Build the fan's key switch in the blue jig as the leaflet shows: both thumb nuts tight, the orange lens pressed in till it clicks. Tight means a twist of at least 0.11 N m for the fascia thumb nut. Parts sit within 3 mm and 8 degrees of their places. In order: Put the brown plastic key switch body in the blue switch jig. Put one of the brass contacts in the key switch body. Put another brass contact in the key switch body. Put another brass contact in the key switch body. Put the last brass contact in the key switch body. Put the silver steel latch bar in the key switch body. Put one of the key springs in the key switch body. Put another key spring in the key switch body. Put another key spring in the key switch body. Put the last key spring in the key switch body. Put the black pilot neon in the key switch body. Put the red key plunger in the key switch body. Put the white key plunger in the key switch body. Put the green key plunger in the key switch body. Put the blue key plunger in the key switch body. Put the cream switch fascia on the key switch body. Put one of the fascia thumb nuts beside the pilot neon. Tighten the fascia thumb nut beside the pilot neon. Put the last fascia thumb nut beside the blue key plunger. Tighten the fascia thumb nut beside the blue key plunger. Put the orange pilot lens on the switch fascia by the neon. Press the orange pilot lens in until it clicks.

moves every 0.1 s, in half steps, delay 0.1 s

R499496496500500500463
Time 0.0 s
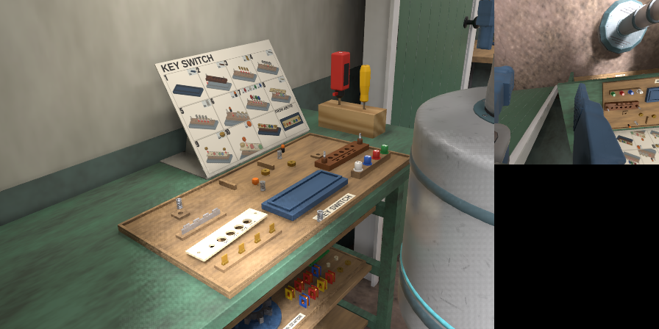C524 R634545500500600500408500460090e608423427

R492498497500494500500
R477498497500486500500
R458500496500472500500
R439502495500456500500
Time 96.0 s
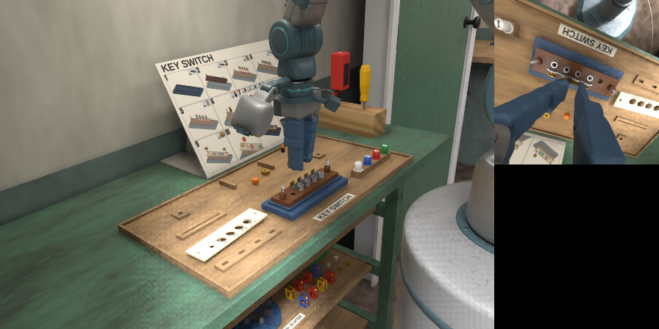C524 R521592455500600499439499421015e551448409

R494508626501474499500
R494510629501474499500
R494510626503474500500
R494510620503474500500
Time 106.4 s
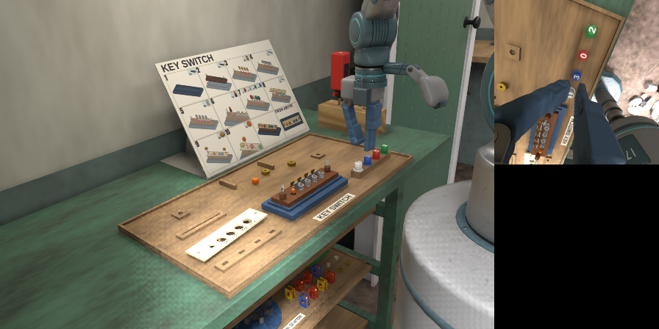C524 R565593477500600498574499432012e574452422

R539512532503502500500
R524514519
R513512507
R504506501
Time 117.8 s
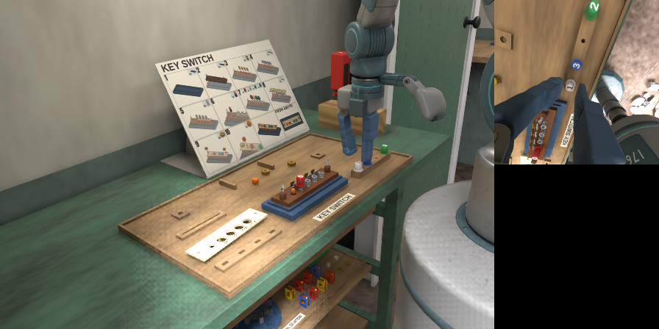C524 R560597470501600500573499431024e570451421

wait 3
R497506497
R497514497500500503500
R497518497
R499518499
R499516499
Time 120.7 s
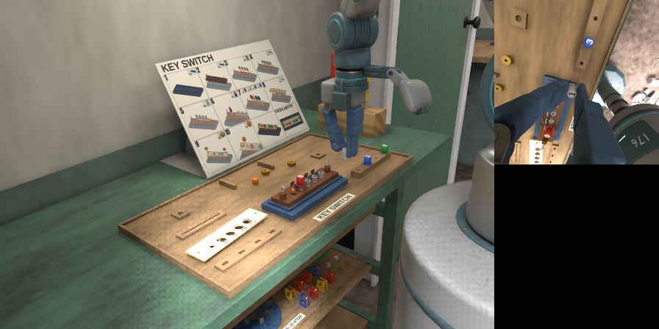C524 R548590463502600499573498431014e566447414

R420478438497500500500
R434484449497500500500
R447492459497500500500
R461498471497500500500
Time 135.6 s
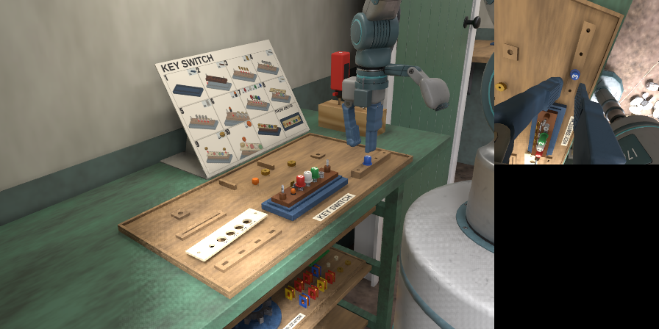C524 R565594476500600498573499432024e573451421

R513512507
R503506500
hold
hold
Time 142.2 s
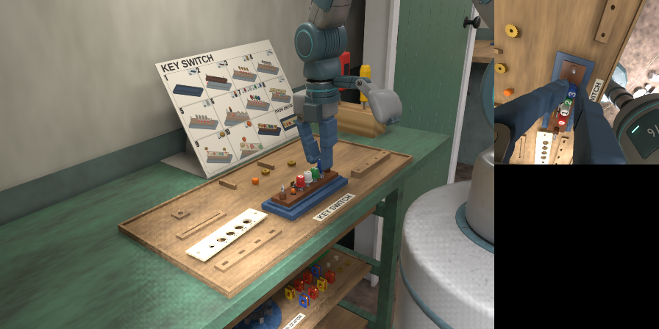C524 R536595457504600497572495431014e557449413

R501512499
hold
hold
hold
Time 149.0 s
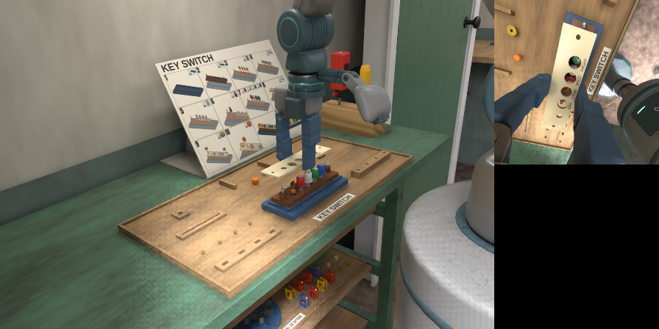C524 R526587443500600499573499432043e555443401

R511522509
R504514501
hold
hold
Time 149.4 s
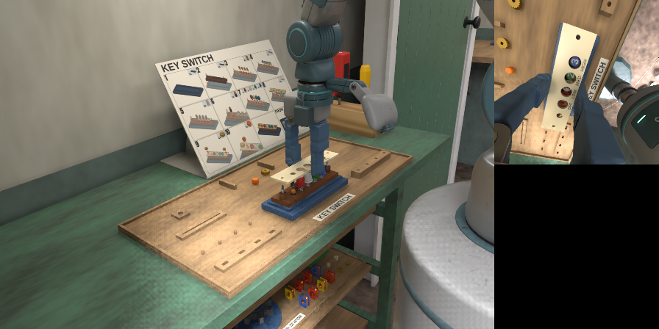C524 R529592447501600499573499431043e554446406

hold
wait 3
R500502500
R500508500
R500508500
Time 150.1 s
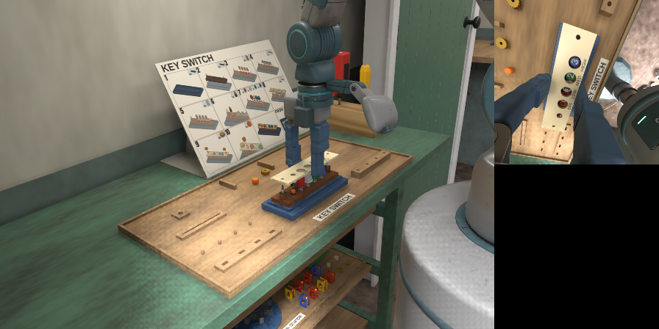C524 R529593447501600499573499431043e554446406

R501506499
R501506496
R501506496
R501508499
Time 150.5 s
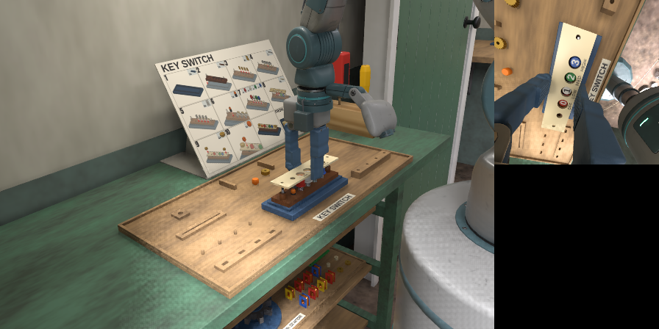C524 R529595447501600499573499431043e553447408

R500512500
R500516500
R501514499
R501508499
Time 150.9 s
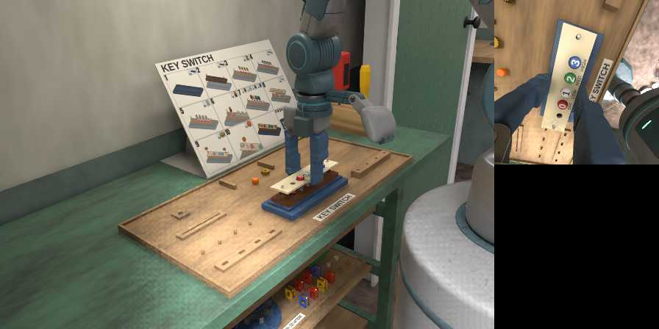C524 R529598447501600499573499432043e552449410

hold
hold
hold
R501498499499500501510
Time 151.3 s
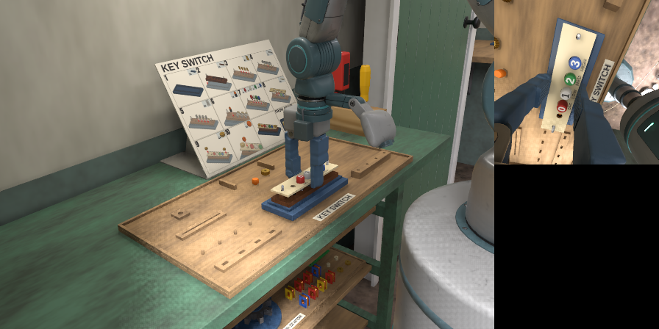C524 R529599447501600500573499431043e551449411

R501498499499500501509
hold
hold
R500496497
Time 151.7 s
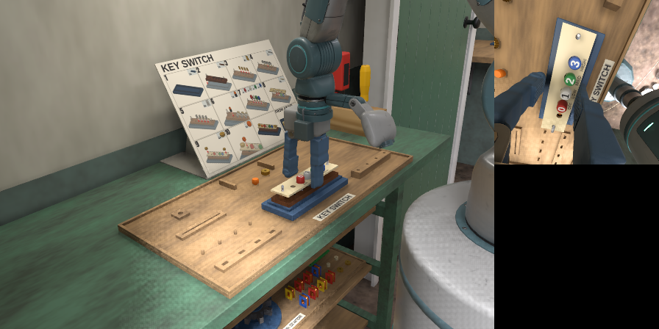C524 R529599447501600500573499431052e551450411

R503488497
R504474496500498500500
R501454501500496500500
R494444511499492499500
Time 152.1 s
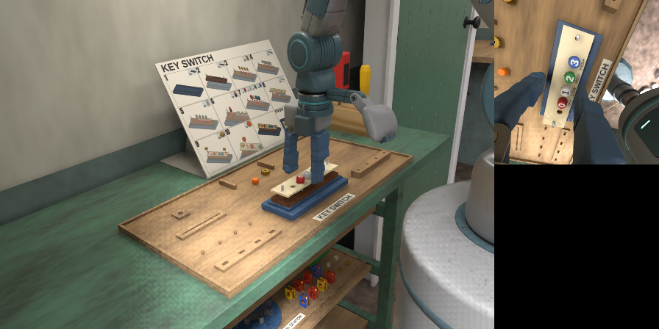C524 R530596447501600499573499432052e553448409

R472462543496474496500
R451492576494454491500
R439520595493446490500
R442530595496446490500
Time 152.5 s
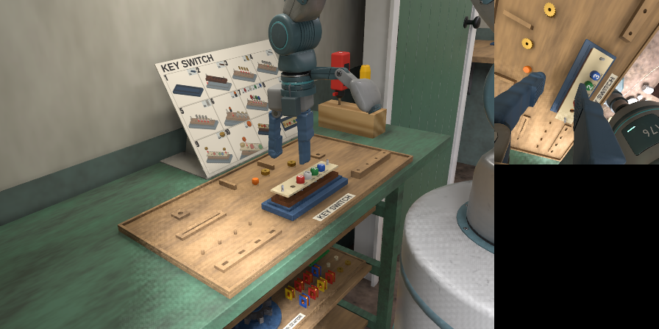C524 R522590458506600497587494451052e552449409

R450532584497450491500
R456530570499456493500
R465528556501466496500
R474524542503476497500
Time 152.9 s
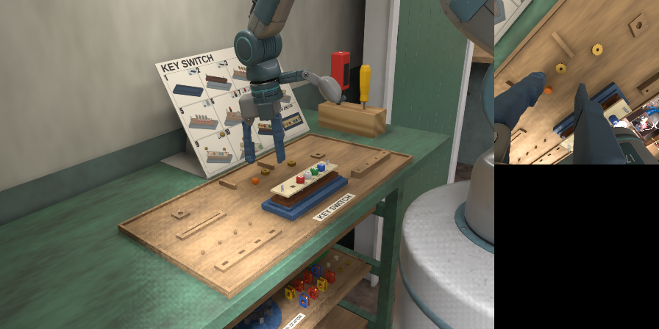C524 R512597475514599497598486485052e541463422

R485518525503486497500
R493514513501492499500
R499508504
hold
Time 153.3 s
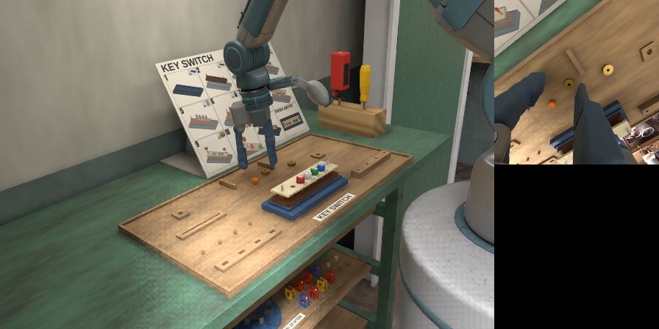C524 R508601480516599498599484495052e537470426

hold
hold
hold
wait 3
R504506499501500501476
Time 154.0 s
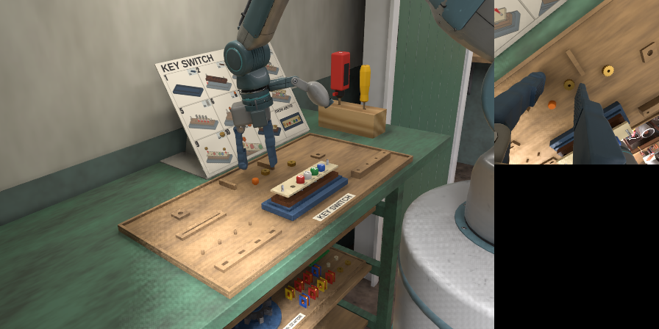C524 R508602481515599499599484494052e537470426

R504514499503500500500
R504520499
R501518499
R501514499
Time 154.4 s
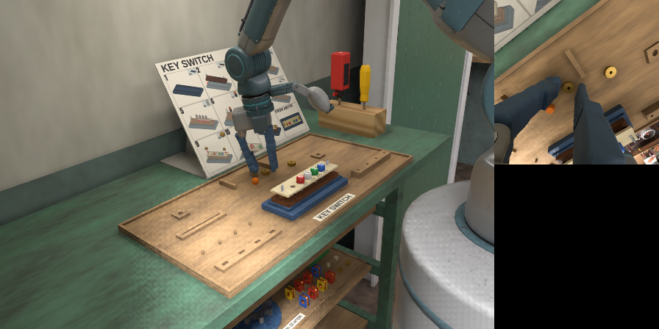C524 R509605480516599500599484494028e536471427

R499510499
R499506499
R500504500
hold
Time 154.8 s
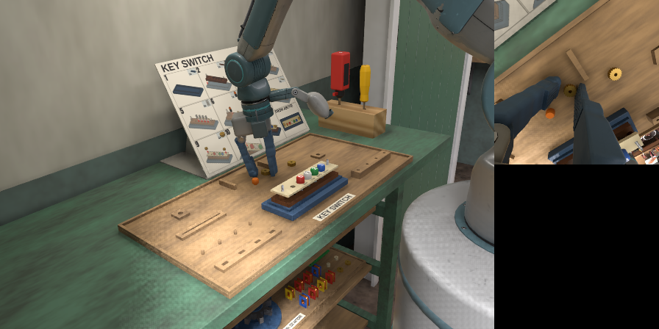C524 R508608481516599500599484494028e535473428

hold
R501500499500500500483
hold
hold
hold
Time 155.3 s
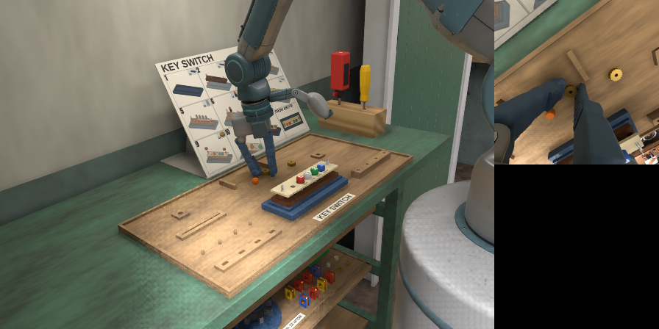C524 R508608481515599500599485494019e535473428

hold
hold
R504492499
R503480497
R504464490500494500500
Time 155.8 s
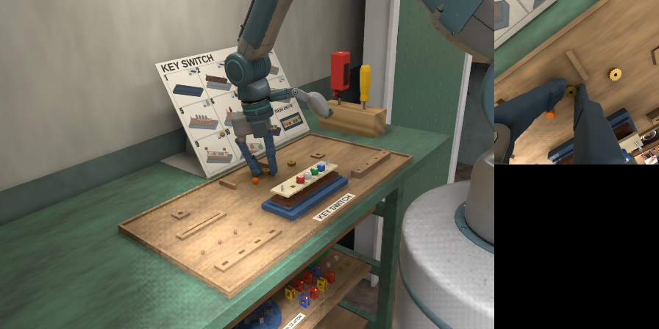C524 R508607481516599500599484494019e535473428

R505450476500484500500
R509446449500468500500
R513452418500448500500
R515460397499434499500
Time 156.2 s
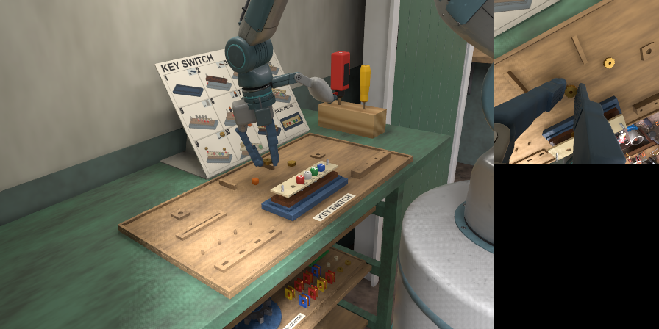C524 R510598473515599503598485512019e538465421

R516464390500430497500
R516468396500434497500
R513474407499440499500
R511482422497450500500
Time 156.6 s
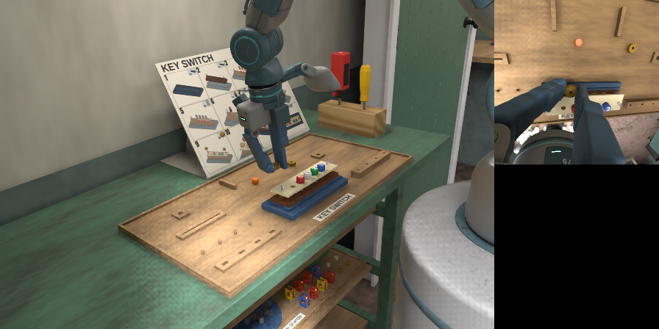C524 R512591451513599511580483557019e541451405

R510490438499460501500
R508498456500472500500
R506504475500484500500
R503506486
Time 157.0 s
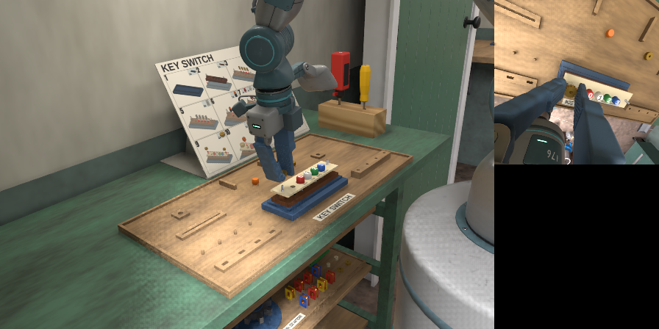C524 R514589439510598514562483577019e544445396

R503502494499498501500
hold
hold
hold
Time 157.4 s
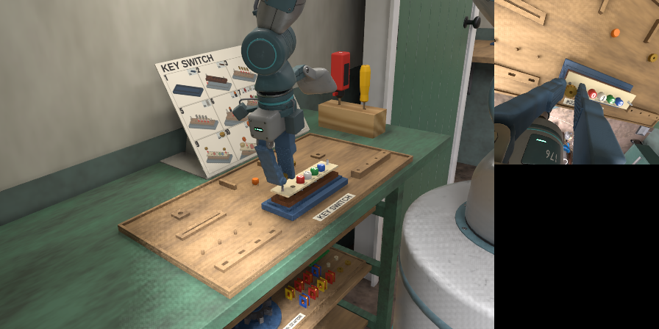C524 R514590438509599513560484578019e544445396

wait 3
R500502500503500497500
R500506503504502496500
R499508501
R500508500501500499500
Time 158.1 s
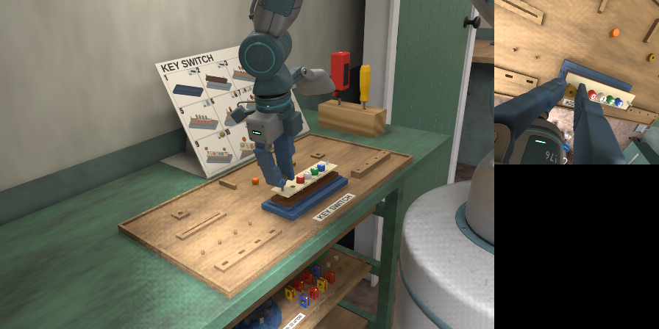C524 R514591439512598515561481577019e543446396

R504506499
R504506499
R503506497
R501508499
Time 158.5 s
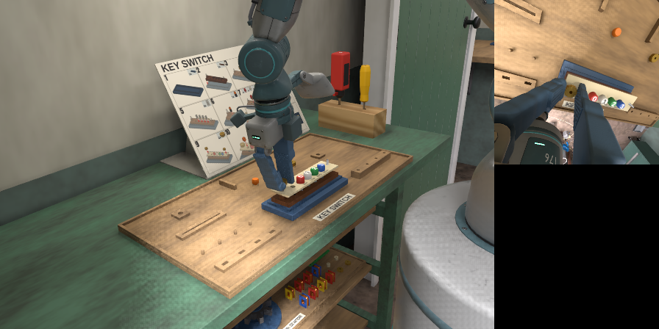C524 R514593439512598515560480577019e541447397

R500510500
R500508500
R501504499
hold
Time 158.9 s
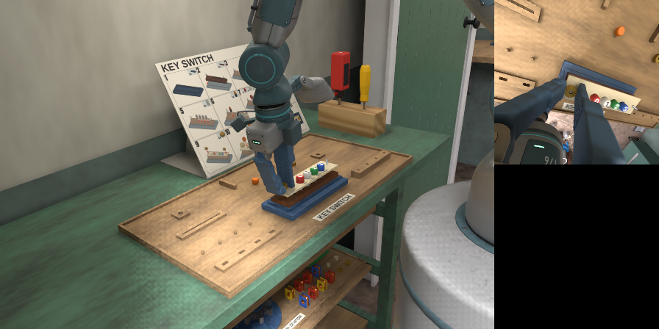C524 R514595439512598515560480577019e540448398

hold
hold
R503500497500542500500
R506500494500584500500
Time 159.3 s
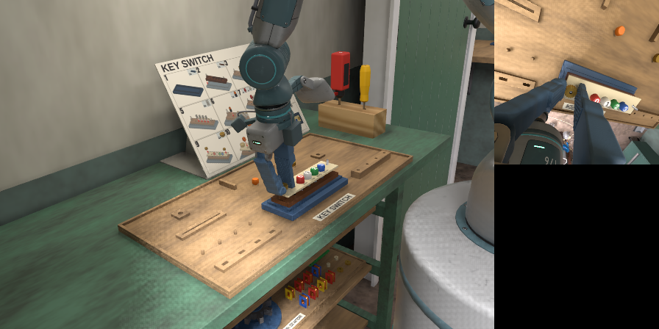C524 R514595439512598515563480575018e540448398

R507500490500604500500
R506500489500608500500
R504500487500610500500
R502500487501610501500
